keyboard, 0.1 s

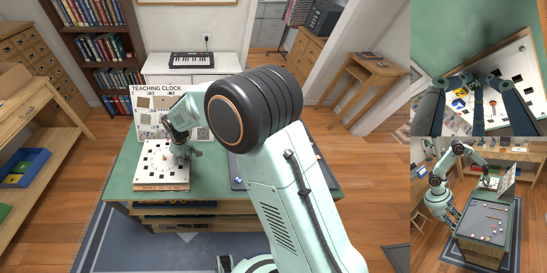R -101 627 396, -1 100 6, -87 2 -49, 18, tips 0 -21 146, 6 4 146, -19 11 147. Base. Head 0 50. Camera 702, 0 77 64, 100 0 0

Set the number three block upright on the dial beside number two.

> f2 x15 index 1 0 1
